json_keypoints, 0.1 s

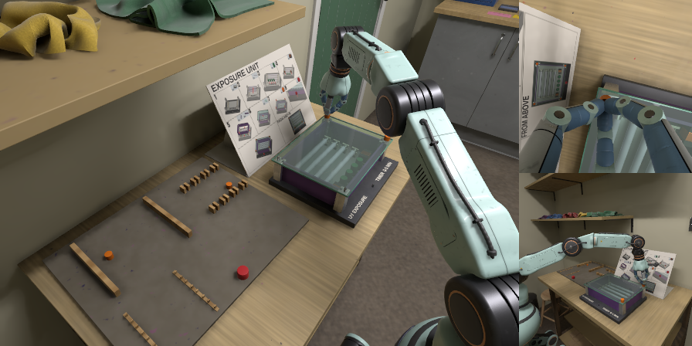R 504 -501 125, 13 -13 -98, -94 29 -16, 0, tips 0 -9 147, 8 2 146, -5 2 145. Base. Camera 116 413 690, 44 -61 -66, -80 -60 2
{"arm": {"points": [488.7, -485.4, 243.2, 513.7, -504.3, 126.9, 494.8, -498.6, 123.6], "thumb": [0.0, -8.9, 146.8], "index": [7.9, 1.9, 145.6], "middle": [-4.8, 2.0, 145.2]}, "base": [0.0, 0.0, 0.000]}

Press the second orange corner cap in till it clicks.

{"arm": {"points": [491.1, -487.6, 243.4, 523.9, -507.8, 128.2, 488.4, -496.9, 122.3], "thumb": [0.0, -21.9, 146.8], "index": [16.9, 8.9, 146.6], "middle": [-16.8, 12.0, 147.2]}, "base": [-0.1, 0.0, 0.000]}
